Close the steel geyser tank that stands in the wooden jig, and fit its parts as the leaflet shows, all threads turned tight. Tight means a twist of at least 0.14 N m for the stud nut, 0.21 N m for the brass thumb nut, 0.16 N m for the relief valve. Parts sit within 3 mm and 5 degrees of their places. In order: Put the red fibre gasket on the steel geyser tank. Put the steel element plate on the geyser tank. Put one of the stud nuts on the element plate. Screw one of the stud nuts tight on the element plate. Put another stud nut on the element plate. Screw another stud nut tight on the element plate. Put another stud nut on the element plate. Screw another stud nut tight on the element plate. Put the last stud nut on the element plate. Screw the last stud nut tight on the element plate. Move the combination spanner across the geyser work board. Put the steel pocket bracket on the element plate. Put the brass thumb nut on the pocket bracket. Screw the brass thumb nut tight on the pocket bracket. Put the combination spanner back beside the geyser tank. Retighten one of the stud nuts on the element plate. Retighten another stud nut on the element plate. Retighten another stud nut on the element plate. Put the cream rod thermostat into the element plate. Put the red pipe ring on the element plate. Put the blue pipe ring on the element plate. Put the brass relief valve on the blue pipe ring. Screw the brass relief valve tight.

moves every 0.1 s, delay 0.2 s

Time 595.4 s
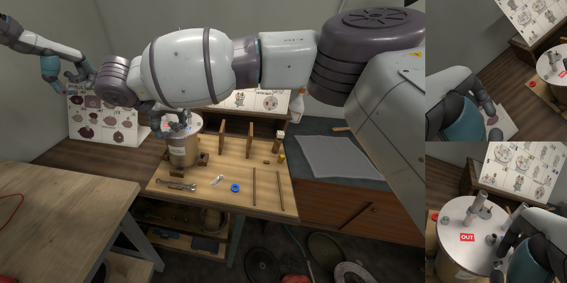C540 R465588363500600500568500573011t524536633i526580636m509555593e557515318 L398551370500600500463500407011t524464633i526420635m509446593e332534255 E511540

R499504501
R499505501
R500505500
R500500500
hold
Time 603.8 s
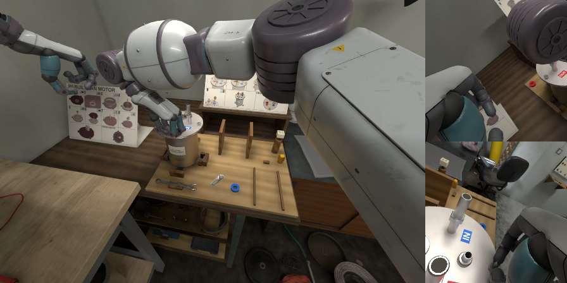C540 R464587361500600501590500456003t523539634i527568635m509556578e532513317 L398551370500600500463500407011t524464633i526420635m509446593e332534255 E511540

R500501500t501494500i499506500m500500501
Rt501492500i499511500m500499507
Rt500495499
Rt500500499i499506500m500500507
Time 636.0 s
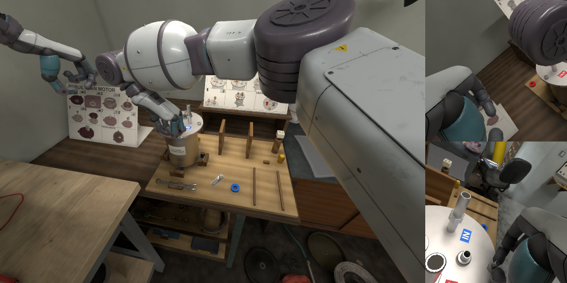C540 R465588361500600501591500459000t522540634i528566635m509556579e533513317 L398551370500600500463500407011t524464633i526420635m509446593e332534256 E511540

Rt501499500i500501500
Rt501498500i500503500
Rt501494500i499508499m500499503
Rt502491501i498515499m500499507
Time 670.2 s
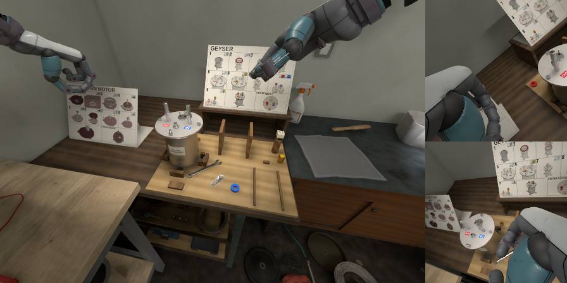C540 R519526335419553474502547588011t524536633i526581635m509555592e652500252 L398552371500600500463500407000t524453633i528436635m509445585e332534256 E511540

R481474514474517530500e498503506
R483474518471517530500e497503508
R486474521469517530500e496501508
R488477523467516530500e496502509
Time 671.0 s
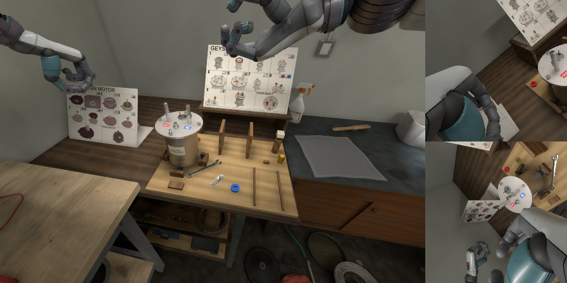C540 R506502353408464517469592524011t524536633i526581635m509555592e648502259 L398552371500600500463500407000t524453633i528436635m509445585e332534256 E511540

R493497526460512526500
R493501526459511525500
R493508525458511525500
R494513524458511525500
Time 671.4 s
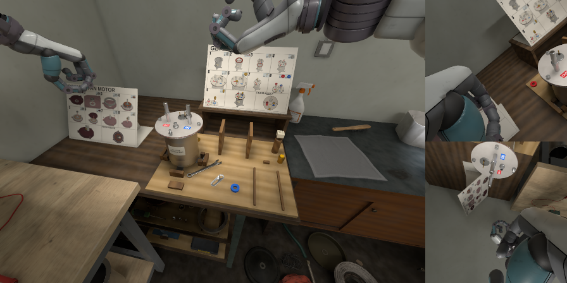C540 R504500364428454553440579487011t524536633i526581635m509555592e645501263 L398551371500600500463500407000t524453633i528436635m509445585e332534256 E511540

R494518522457511524500
R493522520457511523500
R492527517457511522500
R492530513457511522500
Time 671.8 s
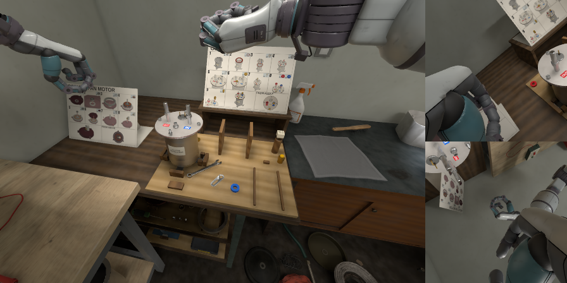C540 R502508377456483588412528461011t524536633i526581635m509555592e640503272 L398551371500600500463500407000t524453633i528436635m509445585e332534256 E511540

R492532510457511521500e489500513
R491533506457512520500e490502513
R492532504458513519500e490504513
R494531501459514517500e491505512
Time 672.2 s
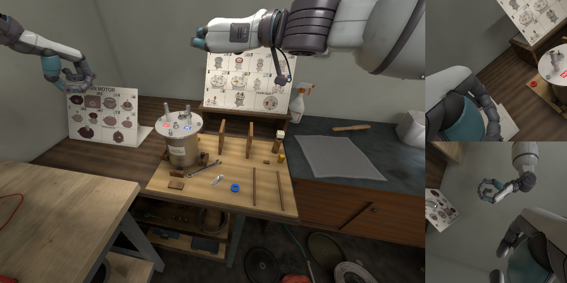C540 R499522381468525592406483472011t524536633i526581635m509555592e636503276 L398551371500600500463500407000t524453633i528436635m509445585e332534256 E511540

R499528500461516515500e493506510
R505522498463518513500e495507508
R511516497467519509500e498507505
R517509497473517505500e501507502
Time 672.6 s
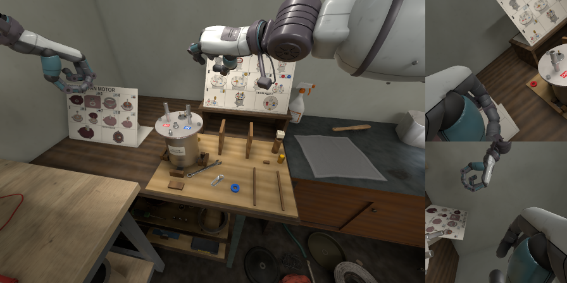C540 R499538380476571566413454519011t524536633i526581635m509555592e632506282 L398552371500600500463500407000t524453633i528436635m509445585e332534256 E511540

R520505496478515502500e503507500
R522502494482514500500e505507498
R523500493484512499500e505508498
R523498492486511498500e504506498
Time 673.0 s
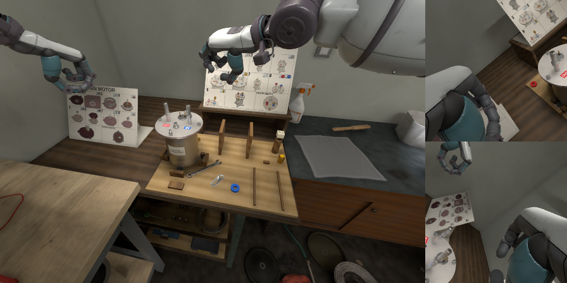C540 R507541377485590542424463553011t524536633i526581635m509555592e633509283 L398552371500600500463500407000t524453633i528436635m509445585e332534256 E511540

R523498491487509498500e503504498
R522497489488508497500e504503497
R521497489488508497500e503503498
R518498488489507498500e503504498
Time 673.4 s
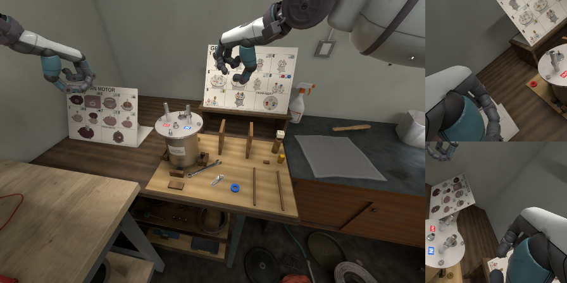C540 R517541373493596525432477569012t524536633i526581635m509555592e635512281 L398552371500600500463500407000t524453633i528436635m509445585e332534256 E511540

R516498488490505498500e503504498
R515498489491505498500e502504499
R513497490492504498500e502503499
R512498490493503498500e501501499
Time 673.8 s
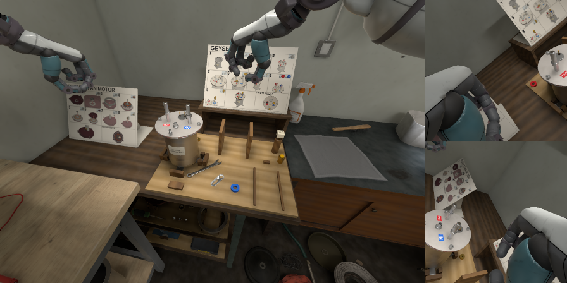C540 R524540368496599513437488577012t524536633i526581635m509555592e637513280 L397551371500600500463500407000t524453633i528436635m509445585e332534256 E511540

R510497492494503498500e501500499
R508498493495503498500e502502499
R506498495496502499500e501503500
R504500496
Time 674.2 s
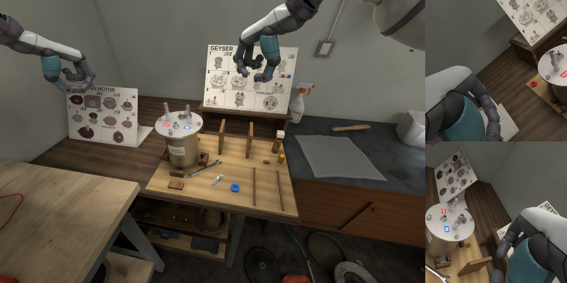C540 R529539363499600503441497581012t524536633i526581635m509555592e637514280 L398551371500600500463500407000t524453633i528436635m509445585e332534256 E511540

R503501498
R501499499499500499500
hold
hold
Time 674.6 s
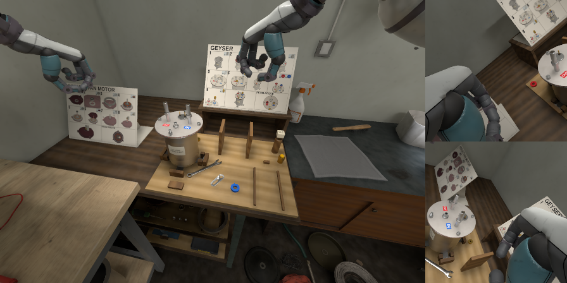C540 R531539362500600500442500582012t524536633i526581635m509555592e638515279 L397551371500600500463500407000t524453633i528436635m509445585e332534256 E511540

hold
R498512499500499500500t500498500i500502500
R495525498t500495500i500505500
R493537497500498501500t500494501i499506500
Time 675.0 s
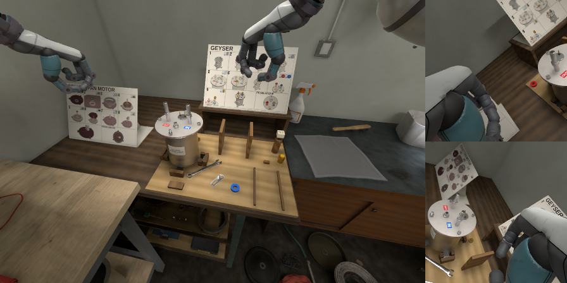C540 R530539362500600500442500581012t524536633i526581635m509555592e638515280 L398551371500600500463500407000t524453633i528436635m509445585e332534256 E511540

R492543497500497501500t500496500e505520500
R491549496500497500500e503521500
R490550495500497500500e502522502
R490551495500496500500e502524502
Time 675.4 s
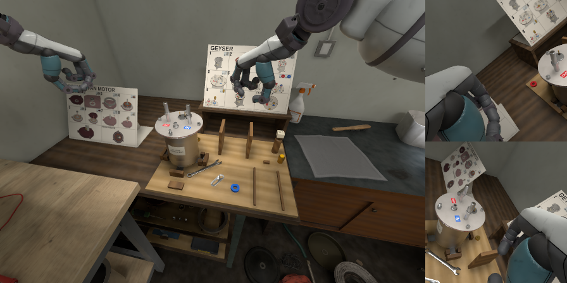C540 R527558360500600500439500579020t524530633i525587635m509555592e639524280 L397551371500600500463500407000t524453633i528436635m509445585e332534256 E511540

R490551495501496500500e501525502
R491552495500497500500e501526502
R491551495500497500500e499526503
R490551496500497500500e497525504
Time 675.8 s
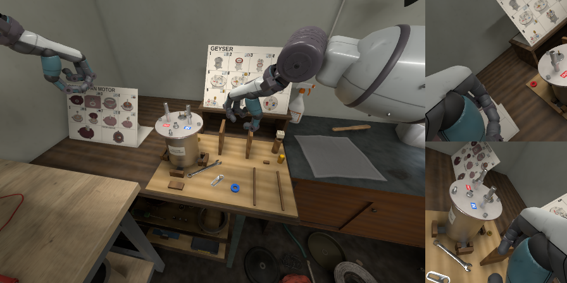C540 R523580358500600500435500576021t524530633i525587635m509555592e639534282 L398552371500600500463500407000t524453633i528436635m509445585e332534256 E511540

R490550496501496501500e496525503
R490552495500496501500e497526502
R491551495500497500500e497527502
R491549495500497500500e495526503
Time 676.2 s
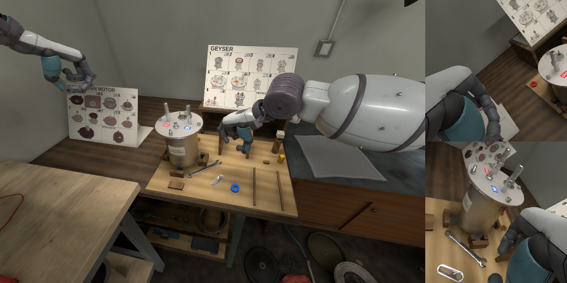C540 R518602356500600500431500572021t524530633i525587635m509555592e638545283 L398552371500600500463500407000t524453633i528436635m509445585e332534256 E511540

R492546496501496500500e495524502
R494540496e496521501
R495534497e495519501
R496529498e497516500
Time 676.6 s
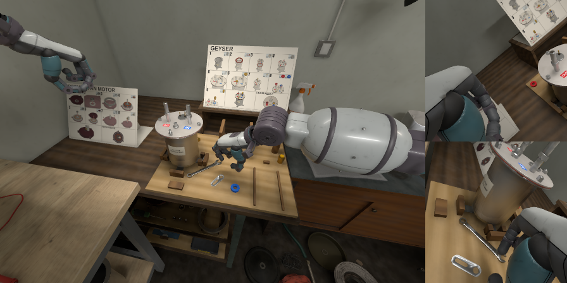C540 R515621354500600500428500569021t524530633i525587635m509555592e636555284 L398551371500600500463500407000t524453633i528436635m509445585e332534256 E511540

R498522499500499500500
R499513500
R500504500
hold
